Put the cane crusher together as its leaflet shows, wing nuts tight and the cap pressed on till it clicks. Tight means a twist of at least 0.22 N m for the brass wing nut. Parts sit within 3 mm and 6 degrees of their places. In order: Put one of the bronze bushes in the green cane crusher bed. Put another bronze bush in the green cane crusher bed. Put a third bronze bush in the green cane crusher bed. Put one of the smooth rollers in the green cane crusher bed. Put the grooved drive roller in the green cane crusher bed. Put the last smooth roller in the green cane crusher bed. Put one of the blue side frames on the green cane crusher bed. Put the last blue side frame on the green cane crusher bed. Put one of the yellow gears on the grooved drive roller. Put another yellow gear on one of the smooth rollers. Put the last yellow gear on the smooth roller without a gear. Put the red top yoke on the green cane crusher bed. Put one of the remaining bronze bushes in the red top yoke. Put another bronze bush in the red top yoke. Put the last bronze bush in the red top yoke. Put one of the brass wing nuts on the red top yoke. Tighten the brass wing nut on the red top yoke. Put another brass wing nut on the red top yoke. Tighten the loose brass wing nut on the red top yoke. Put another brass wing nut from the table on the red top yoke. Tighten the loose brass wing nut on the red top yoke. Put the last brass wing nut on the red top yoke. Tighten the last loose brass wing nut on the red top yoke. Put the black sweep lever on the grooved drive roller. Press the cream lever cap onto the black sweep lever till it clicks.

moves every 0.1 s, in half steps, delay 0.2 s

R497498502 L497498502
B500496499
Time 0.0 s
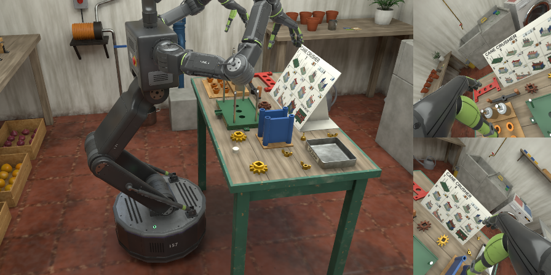C530 R577608617500600500593500536096t515488623i521606624m504606625r487607622l472604602e529615562 L538614705500600500407500463096t515512623i521394624m504394625r487393622l472396602e484598758

B501486495
R498498497 B502472491
B502460487
B502453485
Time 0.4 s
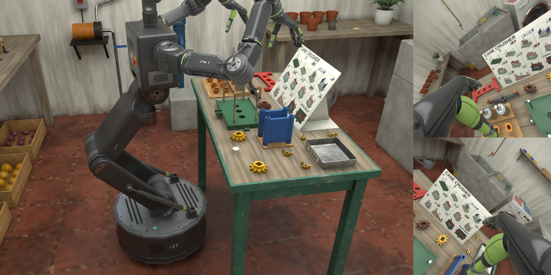C530 R578608612500600500594500534096t515488623i521606624m504606625r487607622l472604602e530615556 L541614700501600499407500464096t515512623i521394624m504394625r487393622l472396602e488598752

B503451484
B503454485
L494498509 B502461487
B501472491
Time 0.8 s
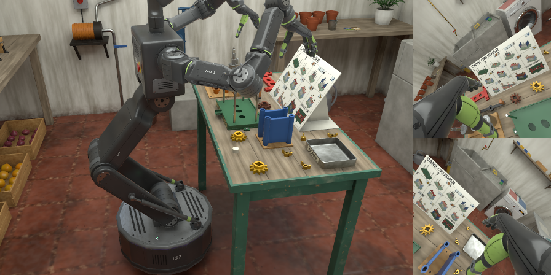C530 R585609583500600501595500530096t515488623i521606624m504606625r487607622l472604602e534615533 L552614673500600501405500469096t515512623i521394624m504394625r487393622l472396602e501598731

B501486495
R494494509
hold
hold
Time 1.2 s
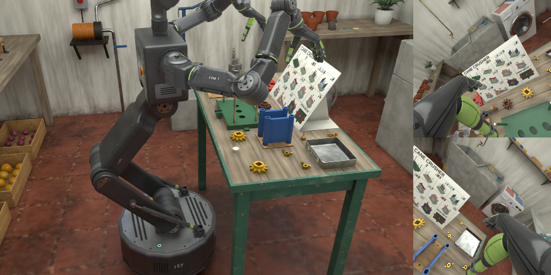C530 R586608574500600501596500528096t515488623i521606624m504606625r487607622l472604602e535615524 L555614665500600500404500470096t515512623i521394624m504394625r487393622l472396602e505598723

hold
hold
hold
hold
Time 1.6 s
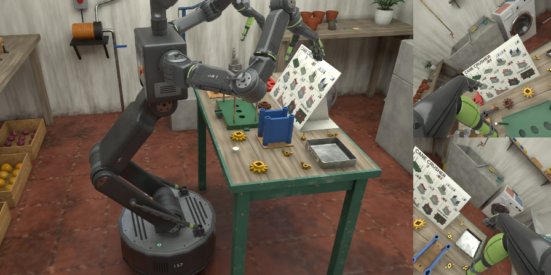C530 R587608575500600500596500528096t515488623i521606624m504606625r487607622l472604602e535615524 L555614665500600500404500470096t515512623i521394624m504394625r487393622l472396602e506598723

hold
hold
hold
hold
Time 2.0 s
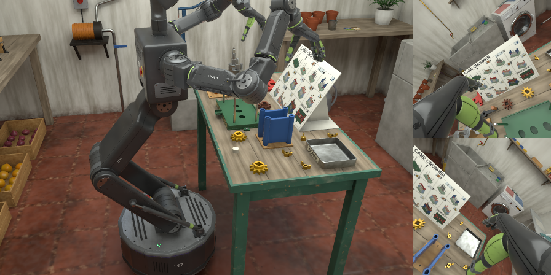C530 R587608575500600500596500528096t515488623i521606624m504606625r487607622l472604602e535615524 L555614665500600500404500470096t515512623i521394624m504394625r487393622l472396602e505598723

Li501500500r500511501l500502501
Li502500500m501500500r500542494l502524507
Lm502500500r502564467l506554496
Li502500500r503553448l507562468
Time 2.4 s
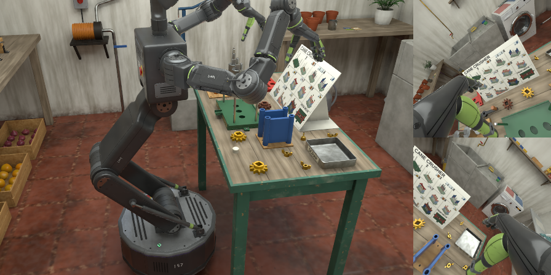C530 R587608575500600501596500528096t515488623i521606624m504606625r487607622l472604602e535615524 L555614665500600500404500470096t515512623i522395624m504394625r487408622l472401605e506598723

Lr502525453l504539454
Lr501504475l501512464
Ll501500483
Lr500500497l501500495
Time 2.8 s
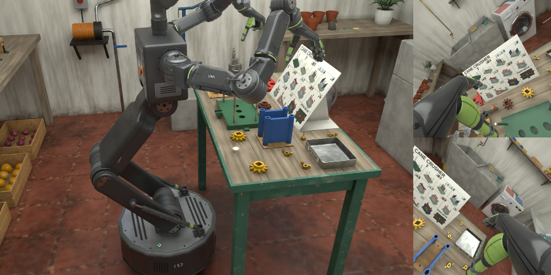C530 R587608575500600500596500528096t515488623i521606624m504606625r487607622l472604602e535615524 L555614665500600500404500470096t515512623i524395624m506394625r490460569l478461566e506598723

Ll501500496
Ri501500500r500489501l500498501 Ll500500498
Ri502500500m501500500r500458494l502476507
Rm502500500r502436467l506446496
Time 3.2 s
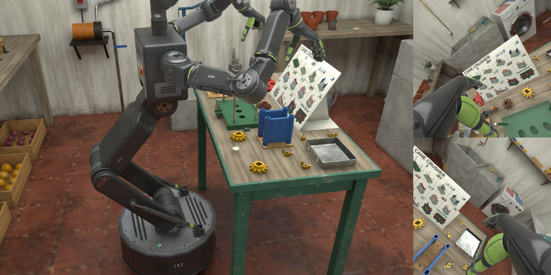C530 R587608575500600500596500528096t515488623i521606624m504606625r488605622l472604602e535615524 L555614665500600500404500470096t515512623i524395624m506394625r490460566l479461560e506598723

Ri502500500r503447447l507438468
Rr502475453l504461454
Rr501496475l501488464
Rl501500483
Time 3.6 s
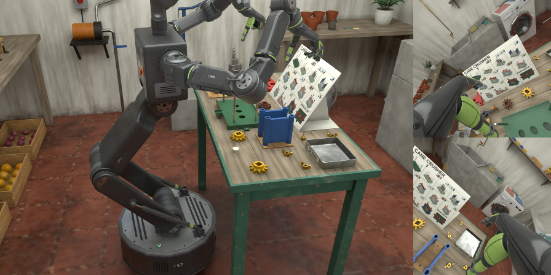C530 R587608575500600500596500528096t515488623i524605624m506606625r490539574l478538578e535615524 L555614665500600500404500470096t515512623i524395624m506394625r490460566l478461560e506598723

Rr500501497l501500495
Rl501500496
R496498505503500500500l500500498
R496500511506498501500
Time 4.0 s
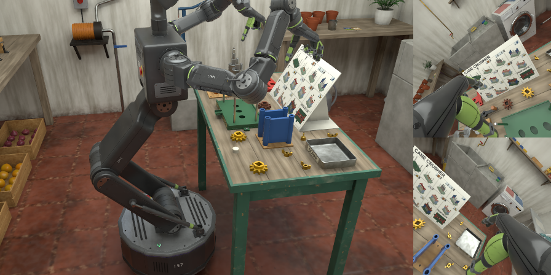C530 R587608575500600500596500528096t515488623i524605624m506606625r490540567l479539561e535615524 L555614665500600500404500470096t515512623i524395624m506394625r490460566l478461560e506598723

R496502518507496500500e499502498
R495502524511494502500e498500497
R493502530514492502500e495500494
R490504537518492504500e491496492
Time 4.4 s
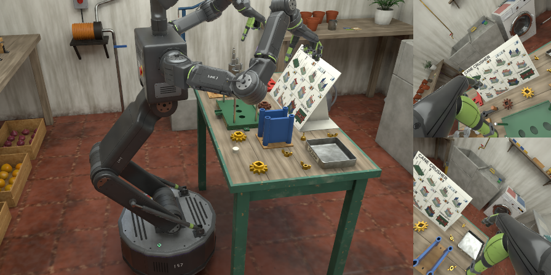C530 R586609578499600506595499531096t515488623i524605624m506606625r490541566l478539560e535615524 L555614665500600500404500470096t515512623i524395624m506394625r490460566l478461560e506598723

R487506542522492506500e490498490
R485502546526492508500e495506494
R482500553530490510500e495504494
R479502556534492515500e489502488
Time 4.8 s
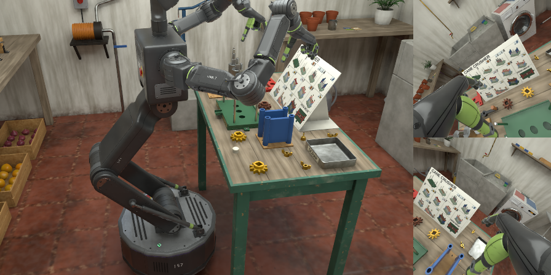C530 R584610588494597522593498537096t515488623i524605624m506606625r490541566l478539560e533615522 L555614665500600500404500470096t515512623i524395624m506394625r490460566l478461560e506597723

R473498558539494518500e488504487
R470490557543494520500e488504487
R469486558546496525500e482500483
R470478557551498532500e482502483
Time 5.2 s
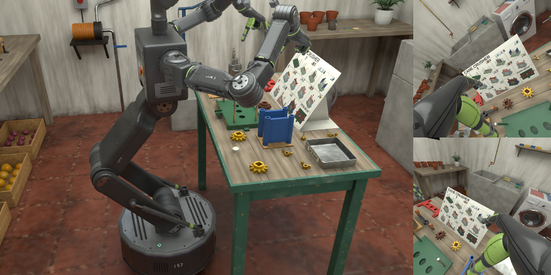C530 R579610601480586546591499542096t515488623i524605624m506606625r490541566l478539560e531616519 L555614665500600500404500470096t515512623i524395624m506394625r490460566l478461560e506597723

R471470552555502536500e484504485
R478460544558506541500e484506485
R486456535560510547500e484508485
R498450524565514554500e480506483 Le500498500
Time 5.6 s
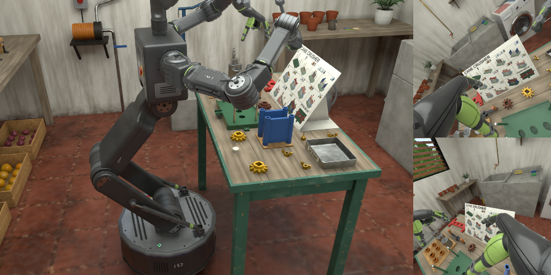C530 R572603613461554575590506542096t515488623i524605624m506606625r490541566l478539560e527616516 L555614665500600500404500470096t515512623i524395624m506394625r490460566l478461560e506598723

R513448510566518558500e477502482
R531450494565524564500e477504482
R550456477566528568500e478506484
R567470460567532572500e475506484
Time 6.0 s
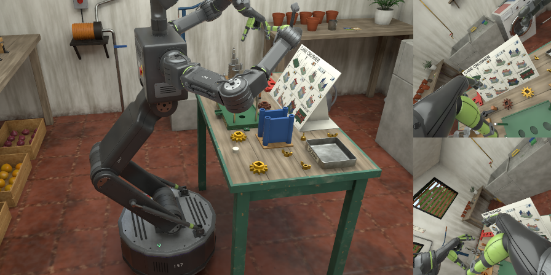C530 R575590617462493592588527538096t515488623i524605624m506606625r490541566l478539560e523617512 L555614665500600500404500470096t515512623i524395624m506394625r490460566l478461560e505597723

R578484447566534578500e476504485
R566488448565524579500e482502489
R547486462562512579500
R531484474561502577500
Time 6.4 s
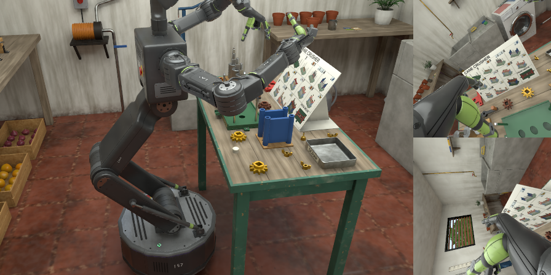C530 R592583606502438579572556542096t515488623i524605624m506606625r490541566l478539560e518618509 L555614665500600500404500470096t515512623i524395624m506394625r490460566l478461560e505598723

R524492482561496577500
R525504484559494578500
R526514485557494580500
R522526489557494580500
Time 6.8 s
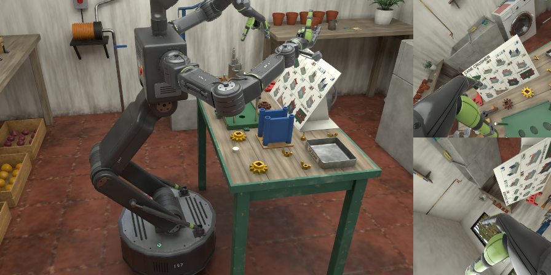C530 R601582600544424547534563570096t515488623i524605624m506606625r490541566l478539560e518618509 L555614665500600500404500470096t515512623i524395624m506394625r490460566l478461560e505597723

R516536495555494579500
R510546500553494583500e500496500
R502550506550494583500e500500500
R494558509548494584500
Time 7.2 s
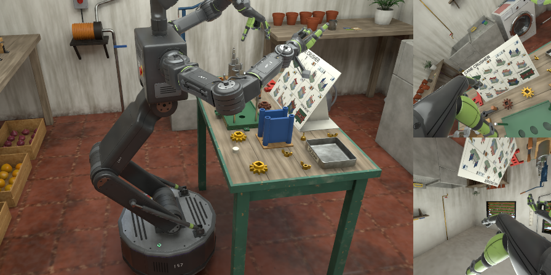C530 R607590597583450524497538592096t515488623i524605624m506606625r490541566l478539560e518617509 L555614665500600500404500470096t515512623i524395624m506394625r490460566l478461560e505597723

R494560502544500585500
R497558480535512584500
R496558455526520581500
R488552444518524577500
